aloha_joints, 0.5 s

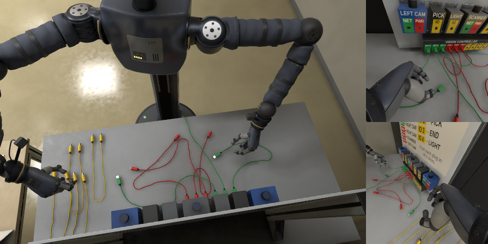R joints 95 48 -104 73 140 -63 -34, 571 -203 296, -38 28 -88, 60 80 0, 14, tips 17 26 106, 18 68 107, 6 43 74, -10 40 66, -22 40 59. L joints 64 101 -119 115 -104 -4 -127, 326 401 98, 11 -62 -77, -90 -39 18, 14, tips 15 -27 124, 15 -67 125, 6 -44 74, -9 -40 66, -22 -39 59. Torso joints 853. Base. Camera 681 199 1108, -41 -4 -91, -12 99 1
[1.117, 1.765, -2.081, 2.000, -1.820, -0.074, -2.221, 0.14, 0.015, -0.027, 0.124, 0.015, -0.067, 0.125, 0.006, -0.044, 0.074, -0.009, -0.040, 0.066, -0.022, -0.039, 0.059, 1.657, 0.836, -1.821, 1.275, 2.450, -1.103, -0.593, 0.15, 0.017, 0.026, 0.106, 0.018, 0.068, 0.107, 0.006, 0.043, 0.074, -0.010, 0.040, 0.066, -0.022, 0.040, 0.059, 0.853, 0.000, 0.000, 0.000]

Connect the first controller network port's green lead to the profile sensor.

[1.007, 1.555, -2.285, 1.862, -1.729, -0.621, -2.363, 0.14, 0.015, -0.026, 0.124, 0.015, -0.067, 0.125, 0.006, -0.044, 0.075, -0.009, -0.040, 0.066, -0.022, -0.039, 0.059, 1.655, 0.835, -1.821, 1.270, 2.451, -1.105, -0.596, 0.15, 0.017, 0.026, 0.106, 0.017, 0.068, 0.107, 0.006, 0.043, 0.074, -0.010, 0.040, 0.066, -0.021, 0.040, 0.059, 0.853, 0.000, 0.000, 0.000]
